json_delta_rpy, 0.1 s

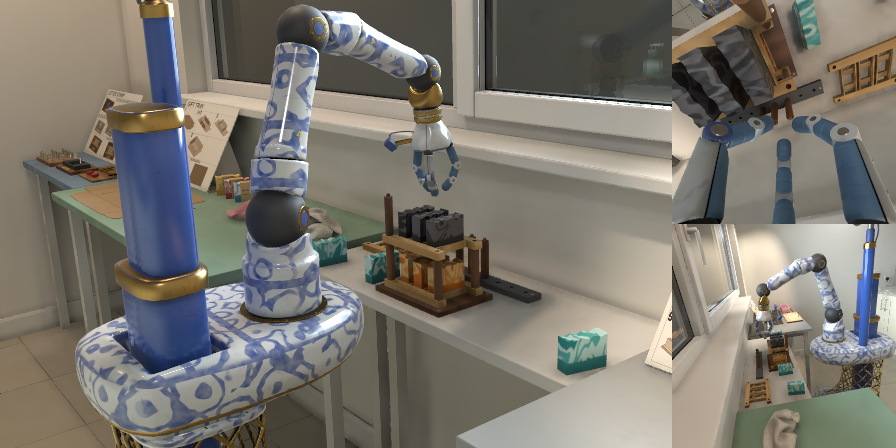R 513 91 216, 12 0 -99, 79 61 9, 24, tips 0 -22 145, 17 10 144, -17 10 144. Base. Camera -615 -1195 627, 53 80 -27, 82 -57 -5

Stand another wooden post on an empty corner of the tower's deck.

{"arm": {"position": {"x": 15.0, "y": -1.0, "z": -16.7}, "grip": 0.25}}
